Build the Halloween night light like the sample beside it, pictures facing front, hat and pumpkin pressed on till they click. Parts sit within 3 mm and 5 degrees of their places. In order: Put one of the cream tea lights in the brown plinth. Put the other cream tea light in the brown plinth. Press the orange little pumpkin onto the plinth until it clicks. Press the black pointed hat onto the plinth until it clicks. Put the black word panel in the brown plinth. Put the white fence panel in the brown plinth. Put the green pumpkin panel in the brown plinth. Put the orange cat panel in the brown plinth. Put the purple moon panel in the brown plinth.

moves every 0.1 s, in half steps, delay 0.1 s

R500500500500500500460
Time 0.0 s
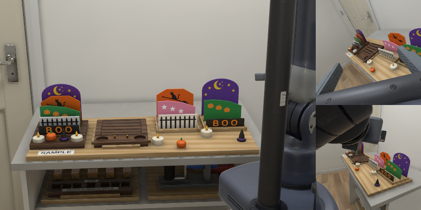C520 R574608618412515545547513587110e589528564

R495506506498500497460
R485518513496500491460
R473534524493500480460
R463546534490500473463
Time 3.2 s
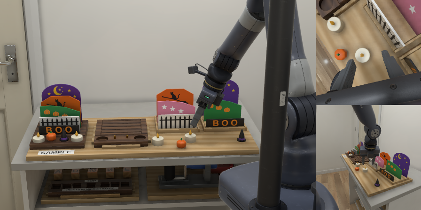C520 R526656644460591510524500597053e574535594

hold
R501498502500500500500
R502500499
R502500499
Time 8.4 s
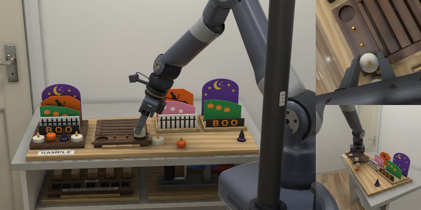C520 R481661636459591505513501599035e549545598

R502510499
R504512499
R503510500
R502508499
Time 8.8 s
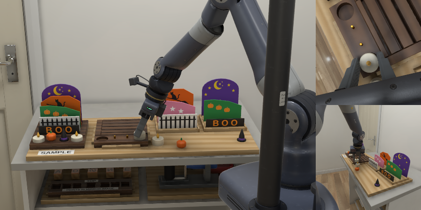C520 R481664636459591504513501599035e548546599

R502504499
R502502499
hold
hold
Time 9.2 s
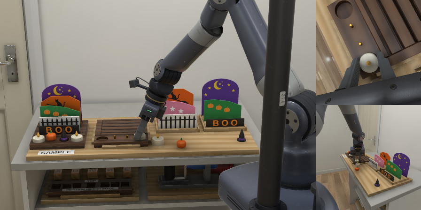C520 R481665636459591505513501599035e547547599

R503498500500500500512
hold
hold
hold
R502496499
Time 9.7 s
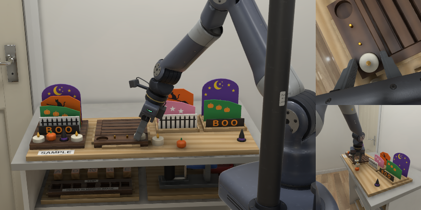C520 R481665636459591505513501599047e547547599

R502478499
R509460499500500500506
R530450498501498502500
R554454496501496504500
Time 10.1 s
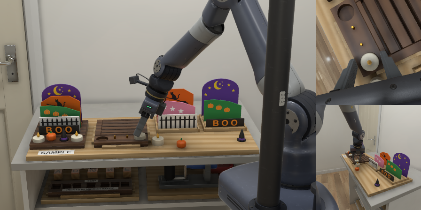C520 R482661636459591505513501599048e549545598

R565472495501494504500
R564494496500494503500
R542510497
R523516498
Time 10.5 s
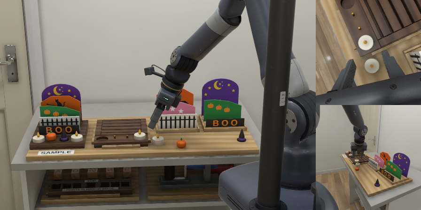C520 R494655635456590504509501600053e559539594

R510512500
hold
R502500499
hold
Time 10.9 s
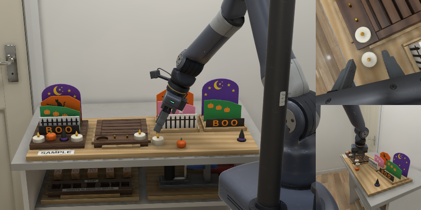C520 R497657635456590503509501600053e559539595

R502502499
R498516497500498503500
R496534495
R496540495
R498536497
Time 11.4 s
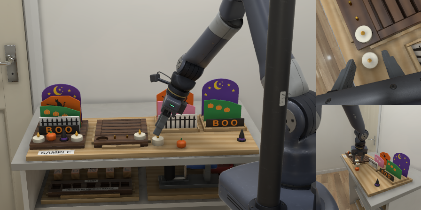C520 R496661635455589503508501600053e557541597

R499524498
R502512499
R502504499
hold
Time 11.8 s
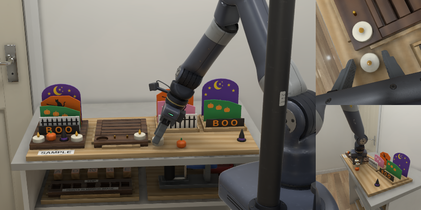C520 R496667634455589503508501600053e554544600

hold
R503498500500500500478
hold
hold
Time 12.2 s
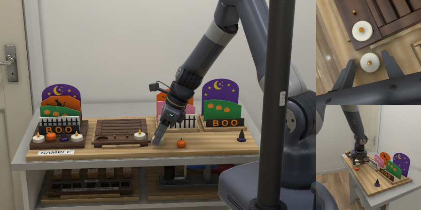C520 R496667634455589503508501600047e554544600

hold
hold
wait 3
R500478500
R497456500
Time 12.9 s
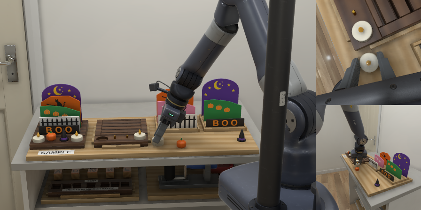C520 R496667634455589503508501600035e554544600

R483436500
R466428500500498500500
R438440500
R420468499500498500500
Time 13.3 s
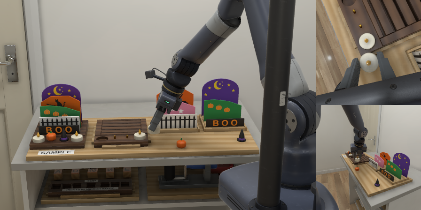C520 R491655635456590503508501600035e558539594

R407494498500496500500
R406510499
R406520499500498503500
R408522500
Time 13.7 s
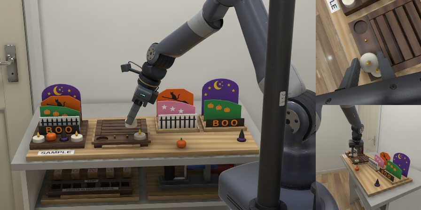C520 R472652634456590501505501600035e549544595

R420522499501496502500
R434522498
R458522501
R483520500
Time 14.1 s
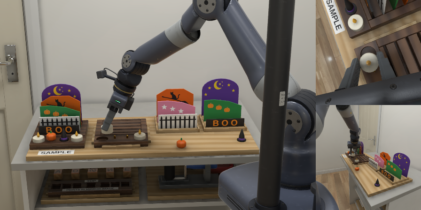C520 R454657634456590501503501600035e537553598

R494512499
hold
hold
hold
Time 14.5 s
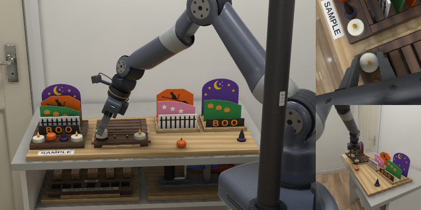C520 R451661634455590501503501600035e534556599

hold
hold
R504496499
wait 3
R503504498
R502508496
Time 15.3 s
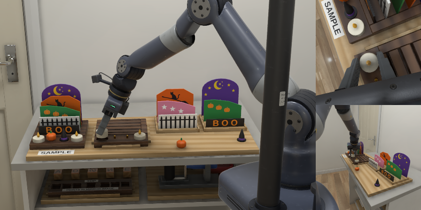C520 R452660634456590501503501600035e534556599

R502510496
R500510497
R502510499
R502508499
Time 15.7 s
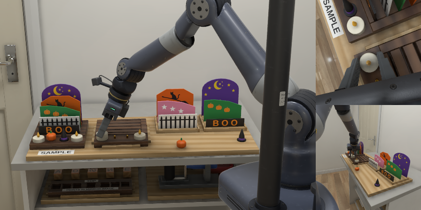C520 R452663634456590501503501600035e533557599

R503508500
R502506499
hold
hold
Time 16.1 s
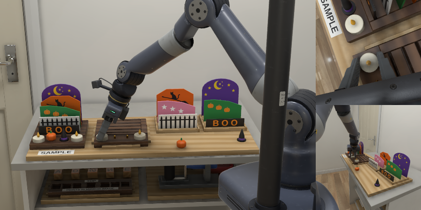C520 R451665634455590501503501600035e532558600

R503500498500500500512
hold
hold
hold
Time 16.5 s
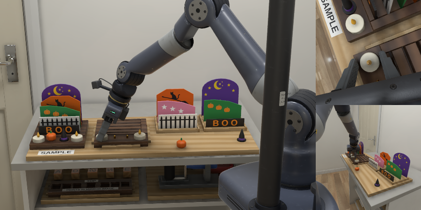C520 R451665633456590501503501600047e532558599

R504486502
R506464501
R528450497
R562452494
